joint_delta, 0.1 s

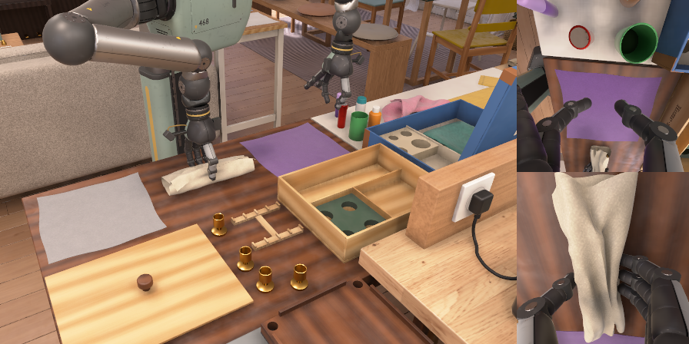R joints 96 58 -116 140 -74 -21 5, 347 -253 829, 11 -2 -99, -96 26 -11, 53, tips 0 -42 145, 23 28 147, 0 28 147, -23 27 147. L joints 115 39 -118 120 -65 13 -26, 452 160 925, -2 -9 -100, 97 -26 0, 30, tips 0 25 144, 23 -102 129, 0 -23 147, -23 -102 129. Torso joints 700. Base. Camera 1177 -901 1505, -58 60 -55, 72 70 0

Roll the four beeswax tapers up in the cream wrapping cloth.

R501502504490502518489484t500508499i500497499m500497499r500498499 Lt500500500i500500500m500500500r500500500 B500500500
